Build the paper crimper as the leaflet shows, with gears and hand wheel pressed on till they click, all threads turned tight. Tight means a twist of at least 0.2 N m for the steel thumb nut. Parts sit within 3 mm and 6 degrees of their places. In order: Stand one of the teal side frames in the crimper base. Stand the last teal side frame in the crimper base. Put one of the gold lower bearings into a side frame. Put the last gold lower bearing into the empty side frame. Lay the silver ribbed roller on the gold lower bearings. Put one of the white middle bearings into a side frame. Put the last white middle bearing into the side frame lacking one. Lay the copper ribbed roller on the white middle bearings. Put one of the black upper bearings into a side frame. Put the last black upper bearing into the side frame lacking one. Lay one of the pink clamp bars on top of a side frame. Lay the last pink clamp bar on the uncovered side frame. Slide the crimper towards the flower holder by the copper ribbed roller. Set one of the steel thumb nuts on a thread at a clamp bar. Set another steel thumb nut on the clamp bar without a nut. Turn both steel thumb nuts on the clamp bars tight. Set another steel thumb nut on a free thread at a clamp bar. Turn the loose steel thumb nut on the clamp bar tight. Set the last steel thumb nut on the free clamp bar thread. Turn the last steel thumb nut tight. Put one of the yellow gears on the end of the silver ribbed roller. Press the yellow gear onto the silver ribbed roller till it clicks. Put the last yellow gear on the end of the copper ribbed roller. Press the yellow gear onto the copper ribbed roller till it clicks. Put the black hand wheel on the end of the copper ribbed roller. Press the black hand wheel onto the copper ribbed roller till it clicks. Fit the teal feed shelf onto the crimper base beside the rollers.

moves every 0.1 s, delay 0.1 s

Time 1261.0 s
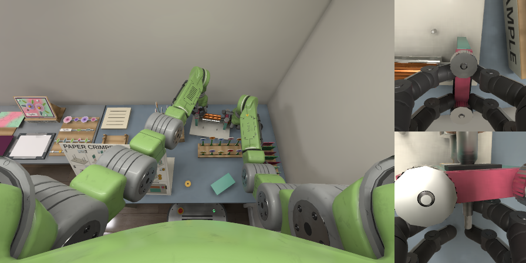C562 R550702371498597525516476596009t518488647i518512646m482512646r482488646e548639278 L498688380498600501401498515009t519514646i518490645m482489645r482514646e472611308 E500562

L508499497
R487499501 L509499497
R485499501 L511499497
R484499501 L512499497
R483499501i500501501 L513499497
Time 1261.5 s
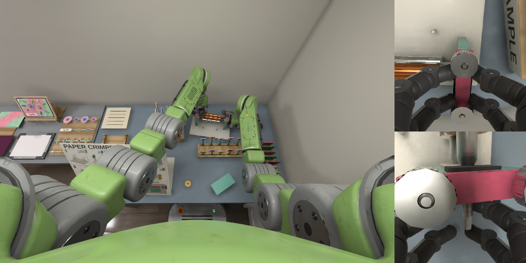C562 R550702371499597525516476596009t518488646i518512646m482512646r482488646e548639278 L499688380498600501401497515009t519516646i518491644m482490645r482516646e473610308 E500562

Rt503499501
R483500502
hold
hold
R486500501 L509499497
R489500500 L506499498
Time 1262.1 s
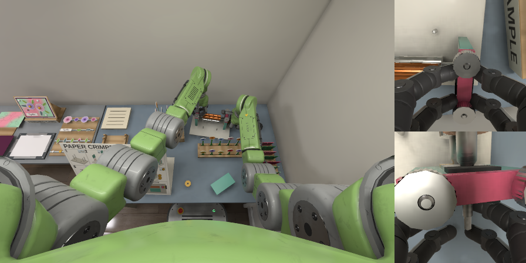C562 R550701372499597525516475596009t518488647i518512646m482512646r482488646e548638279 L499688380497600501401497515009t519517646i518492644m482492645r482517646e473610309 E500562

R493500500 L503499498
R496500499t503499500 L501499498
R498499499 L498499499
R502499498 L496499499
R511499497 L496499499
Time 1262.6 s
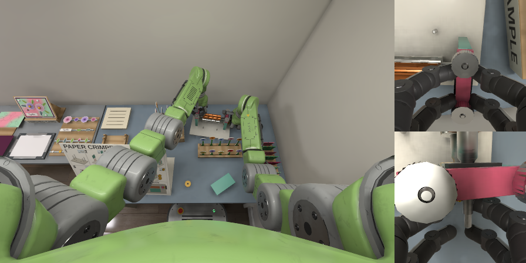C562 R550701371497597525515476596009t520488647i518512647m482512646r482488646e548639278 L498688379499600501401499515009t519515646i518491645m482490645r482515646e472611307 E500562

R518499496 Lm500546460
R514499496t499500500
Rt498500500i500499500
Rt497501500
hold
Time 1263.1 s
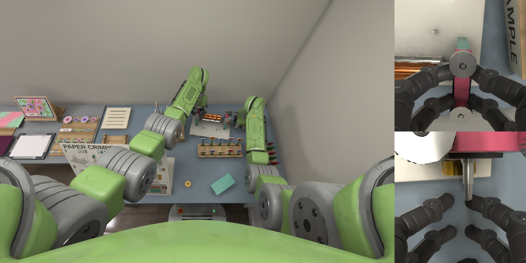C562 R556702369497597525515476596009t519487647i518512647m482512646r482488646e550639277 L498688379500600501401500515009t519514646i518489645m482489645r482514646e471611307 E500562

hold
hold
R499490499t500494500i500506500m500506501r500494501 Lt500480490i500527485m500528484r500470485
R499479499t500489500i500511500m500511501r500489501 Lt500499500i500501500m500501500r500499500
R499470499t500484499i500516499m500516500r500484500 Lt500501500i500499500m500499500r500501500
R498465498t500488500i500513500r500487500 L498498499t500502500i500499500m500499500r500501500
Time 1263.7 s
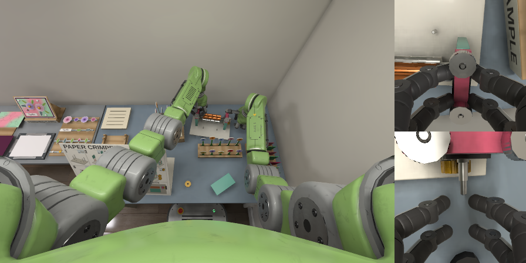C562 R556694369497597525515476596028t518477647i518521647m482522647r482479647e550638277 L498688379500600500401500516012t519515646i518487646m482487646r482515647e472611307 E500562

R494459493501498498500 L498491499t500502499i500500499m500499499r500501499
R488453485502495495500 L498482499t500502499i500499499m500499499r500502499
R480452472502491491500 L497477502t500508501i500491500m500490500r500508500
R472456461503488488500 L496477505t500507501i500489500m500489500r500510500
R465466452502485486500 L492475513500500501500i500491501m500491501r500507501
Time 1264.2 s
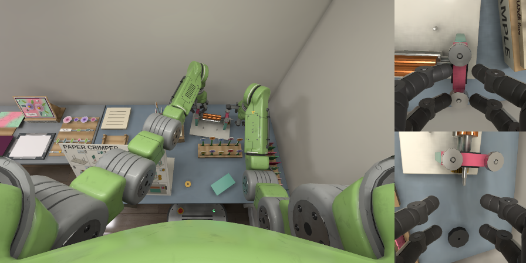C562 R551673361503596528504471596042t518471647i518529647m482529646r482471647e548638272 L497681380500600500401500516024t519521646i518481646m482481646r482521646e471611306 E500562

R462478448501482485500 L487472520t500502500m500497500
R460491447500480485500 L485473521
R459502447498480486500 L485477517499500499500r500499500
R459511448495481488500 L488483511
R458518450494482490500 L492488506
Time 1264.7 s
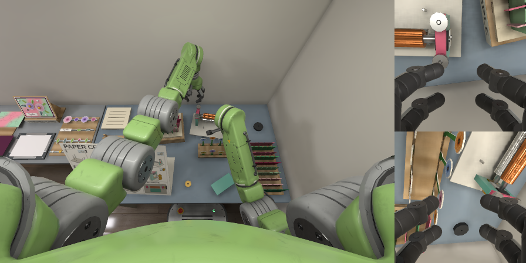C562 R531666335517593533466474590042t518471647i518529647m482529646r482471647e546640250 L491668390500600500401500516033t519525646i518475646m482475646r482525647e470600315 E500562

R458525452493483492500 L495494502
R458529454493484494500
R459532455493485496500
R459534457493486497500
R460535459493487498500
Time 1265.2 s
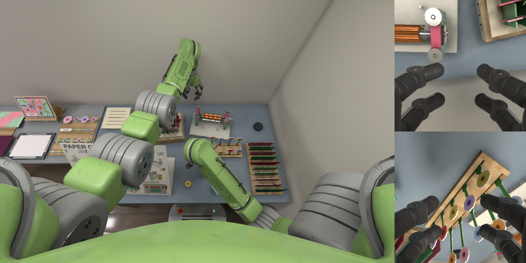C562 R510680311520594529439489578042t518471647i518529647m482529646r482471647e551641242 L490666391500600500401500516034t519525646i518475646m482475646r482525647e469597317 E500562

R461534461493488499500
R465531465493490500500
R470527471495491500500
R478522478496493500500
R484518485497495500500
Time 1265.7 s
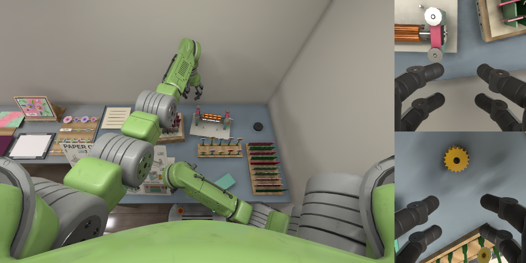C562 R491697293518596523424499565042t518471647i518529647m482529646r482471647e549643245 L490666391500600500401500516034t519525646i518475646m482475646r482525647e469597317 E500562

R491516492498497500500
R497514496
R500508498
hold
hold
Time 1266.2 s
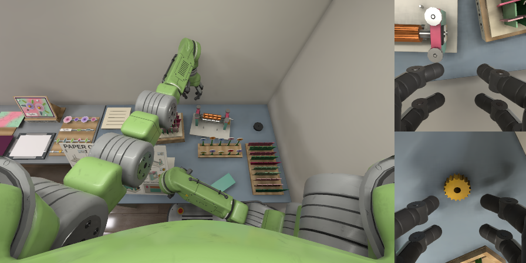C562 R489703291518596521423500563042t518471647i518529647m482529646r482471647e548644245 L490667391500600500401500516034t519525646i518475646m482475646r482525647e469597317 E500562

hold
hold
hold
L501499498
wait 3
R500507498500499500500
